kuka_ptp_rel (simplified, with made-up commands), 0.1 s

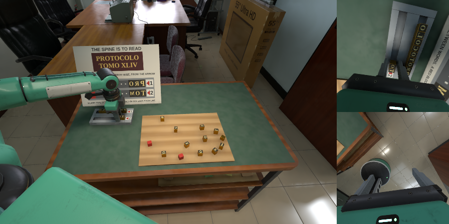R joints 154 79 -131 123 -69 103 -138, 404 -413 325, 0 0 -100, 0 -100 0, 110. L joints 72 75 -87 103 82 -77 -35, 512 477 35, 0 1 -100, 90 43 0, 26. Torso joints 558. Base. Head 25 45. Camera 127 35 601, 64 30 -71, 42 -91 0

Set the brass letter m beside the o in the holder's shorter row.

L: PTP_REL {A1 0.47, A2 0.24, A3 0.44, A4 0.37, A5 0.33, A6 -0.85, A7 0.03}
L: GRIP(32.4)
